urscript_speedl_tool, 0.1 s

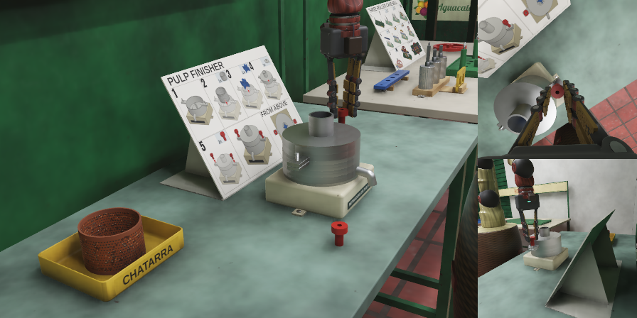R 215 337 1133, 0 100 1, 94 0 35, 27. Base. Camera 510, -2 37 93, 100 5 0

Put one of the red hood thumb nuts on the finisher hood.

speedl(in_tool([-0.006, -0.002, 0.001, 0.02, -0.02, 1.65]), a=5)
rq_move(218)
set_base([0.000, 0.000, 0.00])
